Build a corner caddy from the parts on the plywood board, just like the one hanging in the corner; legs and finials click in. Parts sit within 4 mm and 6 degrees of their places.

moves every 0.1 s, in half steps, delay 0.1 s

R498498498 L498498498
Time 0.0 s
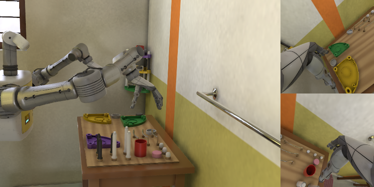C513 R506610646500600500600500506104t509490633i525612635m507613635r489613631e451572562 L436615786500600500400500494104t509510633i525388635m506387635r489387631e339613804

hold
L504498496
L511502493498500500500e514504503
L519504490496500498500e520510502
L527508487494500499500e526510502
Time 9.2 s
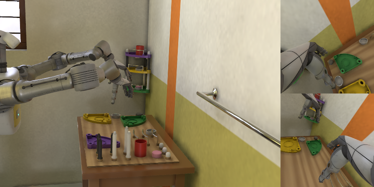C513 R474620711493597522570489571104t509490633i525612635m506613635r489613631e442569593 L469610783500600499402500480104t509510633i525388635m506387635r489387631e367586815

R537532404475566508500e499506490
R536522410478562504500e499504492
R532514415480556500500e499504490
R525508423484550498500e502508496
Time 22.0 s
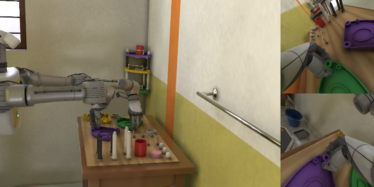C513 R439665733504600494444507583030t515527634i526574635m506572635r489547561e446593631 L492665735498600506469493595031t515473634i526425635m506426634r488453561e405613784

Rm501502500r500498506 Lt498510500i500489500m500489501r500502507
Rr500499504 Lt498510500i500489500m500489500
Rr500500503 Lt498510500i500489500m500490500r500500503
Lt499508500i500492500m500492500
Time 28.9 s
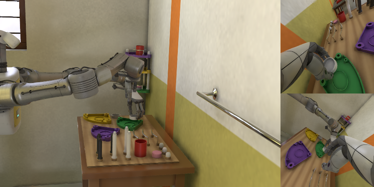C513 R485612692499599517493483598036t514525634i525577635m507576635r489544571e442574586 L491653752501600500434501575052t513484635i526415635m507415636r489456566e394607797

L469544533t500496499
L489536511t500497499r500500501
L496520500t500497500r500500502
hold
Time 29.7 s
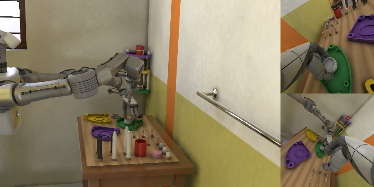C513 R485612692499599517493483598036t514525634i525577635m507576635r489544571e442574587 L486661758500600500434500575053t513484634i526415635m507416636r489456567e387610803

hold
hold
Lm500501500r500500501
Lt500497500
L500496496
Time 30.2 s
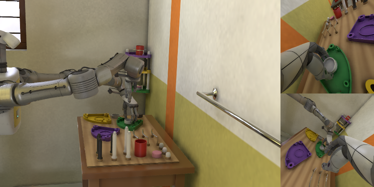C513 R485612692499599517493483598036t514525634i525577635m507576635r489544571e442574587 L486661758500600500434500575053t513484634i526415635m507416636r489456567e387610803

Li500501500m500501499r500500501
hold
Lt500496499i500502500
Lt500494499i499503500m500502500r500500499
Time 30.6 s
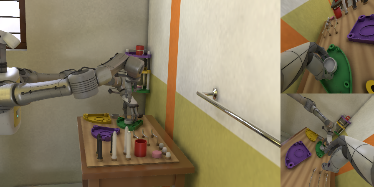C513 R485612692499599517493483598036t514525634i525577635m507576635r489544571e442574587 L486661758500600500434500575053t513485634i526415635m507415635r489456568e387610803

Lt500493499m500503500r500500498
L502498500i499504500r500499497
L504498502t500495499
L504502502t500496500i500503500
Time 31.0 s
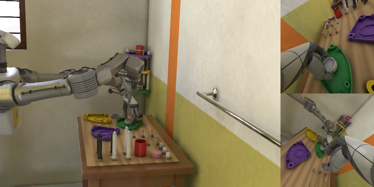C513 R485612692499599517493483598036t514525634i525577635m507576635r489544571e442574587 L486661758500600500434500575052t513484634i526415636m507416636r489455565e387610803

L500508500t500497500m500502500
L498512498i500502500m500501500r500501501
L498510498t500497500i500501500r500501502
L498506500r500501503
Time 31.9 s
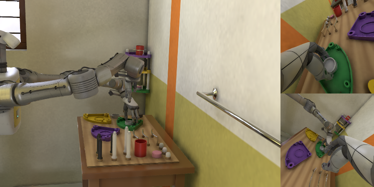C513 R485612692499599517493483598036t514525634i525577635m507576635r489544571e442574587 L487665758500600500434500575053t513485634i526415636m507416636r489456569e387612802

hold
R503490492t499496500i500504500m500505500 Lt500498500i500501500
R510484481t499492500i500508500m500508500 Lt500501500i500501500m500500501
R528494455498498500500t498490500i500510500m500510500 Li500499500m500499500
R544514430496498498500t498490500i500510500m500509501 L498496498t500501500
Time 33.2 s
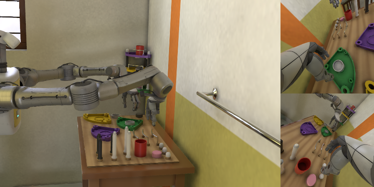C513 R515631649499600506484494599062t512512634i525590635m507590636r489544571e443585585 L485641765500600500421500562064t512489634i526409636m507410636r489456571e384601806

R530606455492494499500e517552549 L479420596500458500500
R514600475492496499500 L478430605500458500500
R503574492 L476438609500460500500r500501501
R498550498 L474448607500464502500
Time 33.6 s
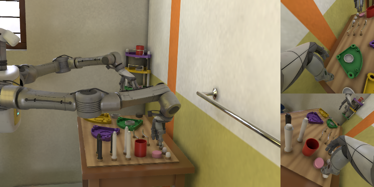C513 R521652640499600501481499598062t512512634i525590635m507590636r489544571e446595592 L482625786501600500407501536064t512489634i526409636m507410636r489456571e374590812

R498520500 L479452594502472500500
L481462580502478500500
L487482553502486500500
L493498531
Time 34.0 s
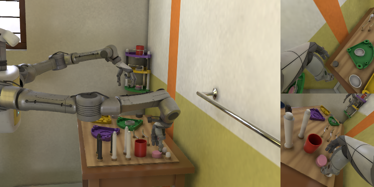C513 R521657641500600500481500598062t512512634i525590635m507590636r489544571e446599593 L478617805500600500401500517064t512489634i526409636m507410636r489457572e367586815

L497504512502498500500
hold
R496498498
L496498498500500500500
hold
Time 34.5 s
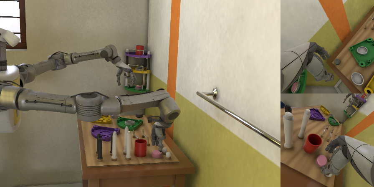C513 R521657641500600500481500598062t512512634i525590635m507590636r489544571e446599593 L477618808500600500401500515064t512489634i526409636m507410636r489457572e366586815

L498498498
hold
hold
R494498497
hold
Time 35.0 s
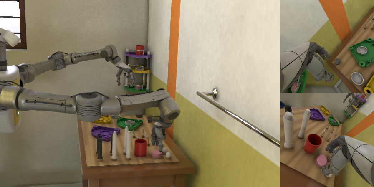C513 R521657641500600500481500598062t512512634i525590635m507590636r489544571e446599593 L477618808500600500401500515064t512489634i526409636m507410636r489457572e366586815

hold
hold
R496516500t501505500i500496500m500496500
R494530501t501509500i500493500m500493499
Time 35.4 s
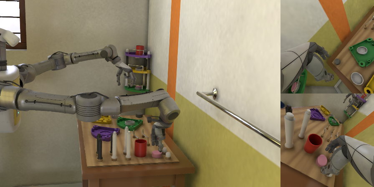C513 R521657640500600500481500598062t512512634i525590635m507590636r489544571e446599593 L477618808500600500401500515064t512489634i526409636m507410636r489457572e366586815

R494534501t502511500i500490500m500490499
R496526500t501504500i500495500m500495500
R496516500t500503500i500495500m500496500
R496506498500500498500t500501500i500499500m500499500
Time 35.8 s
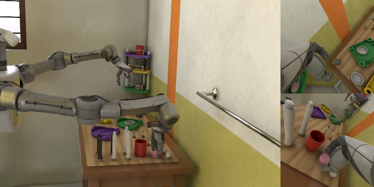C513 R521663641499600500481500598043t514521634i525581635m507581635r489544571e446602593 L477618808500600500401500515064t512489634i526409636m507410636r489457572e366586815

Rt501512498i500494499m499494499r500500498
Rt502524494i499488498m499489497r500500497
R496500498t502530491i498485496m499485495r500500497
Rt502525493i498487497m500488496r500500497
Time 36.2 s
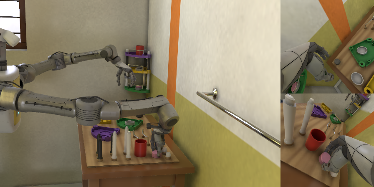C513 R521664641500600500481500598039t514524633i526578635m506579635r489544569e446603593 L477618808500600500401500515064t512489634i526409636m507410636r489457572e366586815

R496496498t501523494m500488496r500500497
R496492498t501520495i499489498m500490497r500500497
R496488498t500516497i499491499m500492498r500501497
R496482498t500513498i499493499m500493499r500501497
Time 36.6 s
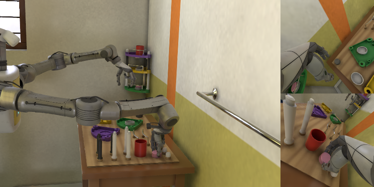C513 R521664641500600500481500598038t514524634i525578635m506578635r489544565e446603593 L477618808500600500401500515064t512489634i526409636m507410636r489457572e366586815

R496472500t500511498i499494499m500494499r500501497
R496462502500502500500t500509498i500495499m500495499
R491438515500504500500t499507499i500496499m500497499r500501498
R485418536500508500500t499505499i500497499r500501499e501458494
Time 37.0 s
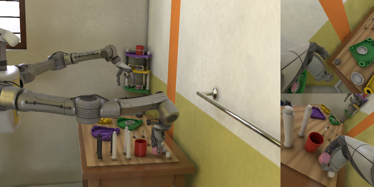C513 R521659641500600500481500598039t514523634i526578635m506578635r489545562e446601592 L477618808500600500401500515064t512489634i526409636m507410636r489457572e366586815

R476414569502510500500t499506499r500501501e500456500
R469426597502512500500t499508499e503464514
R463450620500514500500t500511498i499496500m500496499e507472529
R460472628500516500500t500512498i499495500m500495499r500500499e508480537
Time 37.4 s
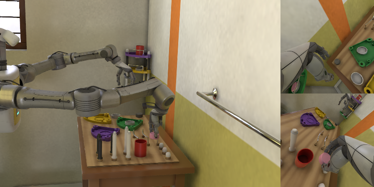C513 R517643654500600500488500599040t514522634i526578635m506578635r489546562e446592590 L477617808500600500401500515064t512489634i526409636m507410636r489457572e366586815

R460486630502516500500t499511498i499494499
R458494633502516500500t499510499i499495499
R458498633502518500500t499508499i499496499m501496499
R461500634502518500500t499507499e507494576
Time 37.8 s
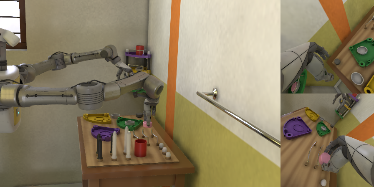C513 R509639681500600499499501600039t514523634i526578635m506578635r489546561e447588598 L477618808500600500401500515064t512489634i526409636m507410636r489457572e366586815

R460500632502518498500t499506499i500497500m500497500e504486580
R460498632502518498500t499505499i500498500m500498500r500500501e500488588
R458498633502518498500t499504499m500498499r500499503e497494597
R460500632502518498500t499503499i499498499m500498499e492498605
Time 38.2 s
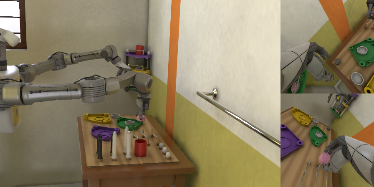C513 R501639709500600499512501599040t514522634i526578636m507579636r489546561e448585614 L477618808500600500401500515064t512489634i526409636m507410636r489457572e366586815

R460502632502516498500t499502499i499499499m500499499r500499503e485500614
R460504632502516498500t499506499i499498499m500498499r500499503e478504623
R462516628502514498500t499510499i500496500m500496499r500500501e468512626
R463532620502512498500t500516497i499493499m500493498r500501499e460526624
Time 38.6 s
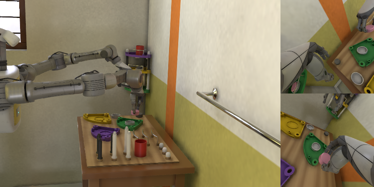C513 R493640737499600499524501597041t514522634i525578635m507579635r489545565e445584636 L477618808500600500401500515064t512489634i526409636m507410636r489457572e366586815

R471556593502510498500t500520495i499490498m500491497r500501497e462544604
R482570560502508498500t500516497i499491499m500492498e467548573
R491564527502506498500t499513497i499493498m500493498r500501497e480546542
R497544506t499511498i499494499m500494499e490532521
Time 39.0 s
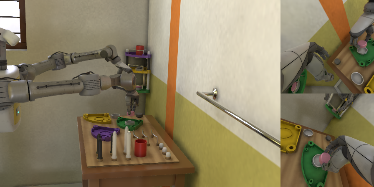C513 R487650757499600499531501595038t514524634i526578635m507579635r489546563e438590656 L477618808500600500401500515064t512489634i526409636m507410636r489457572e366585815

R500524496t499509498i499495499m500495499r500501498e495522509
R498506496t499509498
Rt498508499i499495499
Rt498508499m500496499
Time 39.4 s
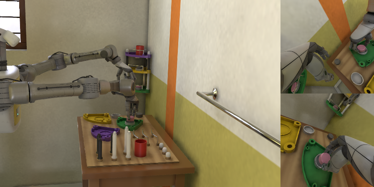C513 R487657759500600500532500595039t514523634i526578635m507579635r489547560e437594658 L477618808500600500401500515064t512489634i526409636m507410636r489457572e366586815

Rt499509499
Rt499509498i500496499
Rt498509498
Rt498508499
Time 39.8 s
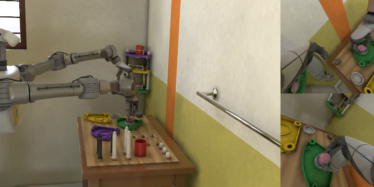C513 R487657759500600500532500595039t514522634i526578635m507578635r489547560e437594658 L477618808500600500401500515064t512489634i526409636m507410636r489457572e366586815

Rt498509499
Rt499510498m500495499
Rt499510498i499496500m500496499
R497496494t498509498
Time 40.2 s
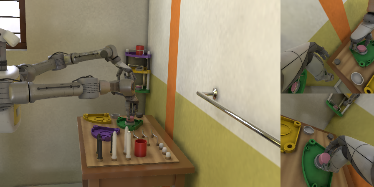C513 R487657759500600500532500595039t514522634i526578635m507578635r489547560e437594658 L477618808500600500401500515064t512489634i526409636m507410636r489457572e366586815

Rt498508499
Rt498507499i499496499m500496499
Rt498507499i499497499m500497499
Rt498506499r500499501
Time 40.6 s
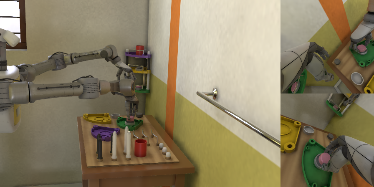C513 R487657758500600500532500595040t514522634i526578635m507578635r489547560e437594657 L477618808500600500401500515064t512489634i526409636m507410636r489457572e366586815

R496502496t498505499r500499502 Le510512495
R496512496t498507499
R496516496t498509498
R496512498t498510498i500496499m500496499r500500499
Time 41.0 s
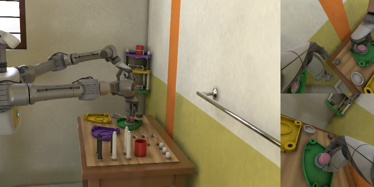C513 R487658758500600500532500595040t514522634i525578635m507578635r489546562e437596657 L477618808500600500401500515064t512489634i526409636m507410636r489457572e366587815

R496512496t498509498
R496508496t498510498i499495499m500495499r500501499
Rt498511498r500501499
R498500496t498512498i499494500m500494499
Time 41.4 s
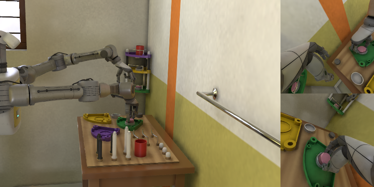C513 R487661759500600500532500595039t514523634i526578635m507579635r489546561e437598657 L477618808500600500401500515064t512489634i526409636m507410636r489457572e366587815

R498498496t498512498
Rt498511498i499494499
Rt498509499i499496499m500496499
Rt498507499i499497499m500497499
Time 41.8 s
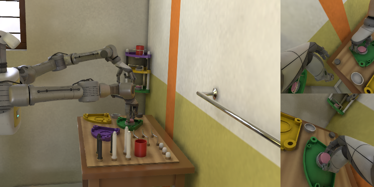C513 R487661759500600500532500595039t514523634i526578636m507578635r489547560e437598657 L477618808500600500401500515064t512489634i526409636m507410636r489457572e366587815

Rt498505499i500498499m500498499r500499501
Rt499503500i500499500m500499500r500500501 L496494496
Rt500501500i500499500m500499500r500501500 L487488493502504498500
Rt500500499i500500501m500501500r500501499 L471496489505512491500
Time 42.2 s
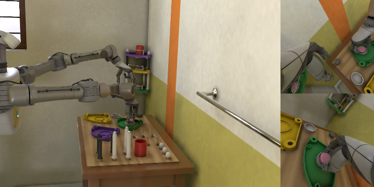C513 R487661759500600500532500595040t514522634i526578635m507579635r489546561e437598657 L477618808500600500401500515064t512489634i526409636m507410636r489457572e366587815

Rt500500499i500501500 L448520481509524485500
R496490496t500499500i500501500m500501500 L429544477512536477500
R496478496i500502499m500502500 L421556475511546471500
R497456492502504498500t499496500i500505500m500505500r500499501 L423564475509550465500
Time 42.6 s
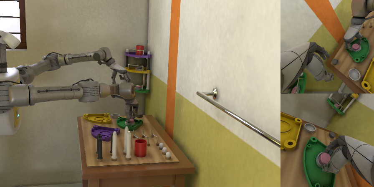C513 R487661759500600500532500595043t514520634i526579636m507580635r489547560e437598657 L468621805511599505405509531064t512489634i526409636m507410636r489457572e353587820

R498436480506512497500r500498505e515454464 L432572478507554463500
R500424454512524495500t500498500r500497507 L444580483502554462500
R500430416515534493500r500498507 L457588490498554462500
R497448386519542490500r500499505 L467592495497550464500
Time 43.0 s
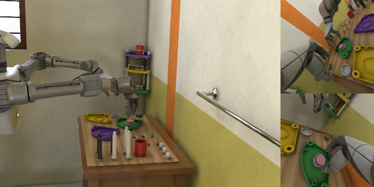C513 R487649755503600504540495591051t513517634i526584636m507584635r489545565e441588648 L456636801538593502428528564064t512489634i526409636m507410636r489457572e333587823

R494470372521548488500r500500504 L480588496493542471500
R493488368521552486500r500500502 L488576499492532477500
R493494368521554484500 L494554501493520487500
R493494368518556480500 L496532500497510494500e514542497
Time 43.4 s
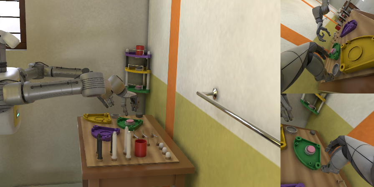C513 R487642731516598515567478571051t513517634i526584636m507585635r489544571e447584617 L452653799556582485458543580064t512489634i526409636m507410636r489457572e330606823

R493494366516556478500 L498512498500504498500
R496500370512552479500e493536426
R498510374508548479500e492532436
R498528392504542482500r500500501e492536455 Le508504499
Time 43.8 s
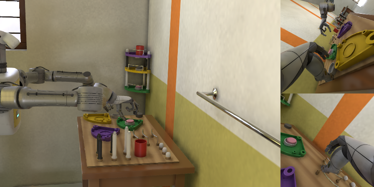C513 R487640704536591518583460538051t513517634i526584636m507585635r489544571e447593596 L451657799557580481463546581064t512489634i526409636m507410636r489457572e331611823

R499552422501530486500
R504552455499520492500
R510544481
R510526495 L498498498
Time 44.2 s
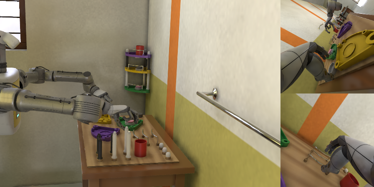C513 R487648687549587511585450517051t513517634i526584636m507585635r489544572e445602589 L451657799557580481463545581064t512489634i526409636m507410636r489457572e331611823

R504512498
R502502498
hold
hold
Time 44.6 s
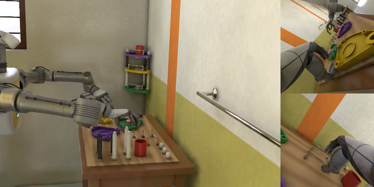C513 R489652687549587510585450516051t513517634i526584636m507585635r489544572e445604589 L451657799557580481463545581064t512489634i526409636m507410636r489457572e331611823

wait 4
R500498500
hold
hold
hold
R506512499t501504500i500496500m500497500
